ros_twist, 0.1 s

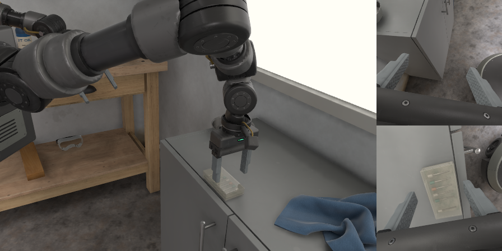R 253 -640 57, 0 0 -100, -71 71 0, 75. L 445 -162 140, -32 -70 -64, -70 63 -33, 94. Camera -390 -706 503, 86 24 -45, 29 -96 3

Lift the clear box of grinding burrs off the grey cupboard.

right_twist: {linear: {x: -0.003, y: 0.004, z: -0.042}, angular: {x: 0.00, y: 0.00, z: 0.00}}
right_gripper: {position: 0.075}
left_twist: {linear: {x: 0.000, y: 0.000, z: 0.000}, angular: {x: 0.00, y: 0.00, z: 0.00}}
left_gripper: {position: 0.094}
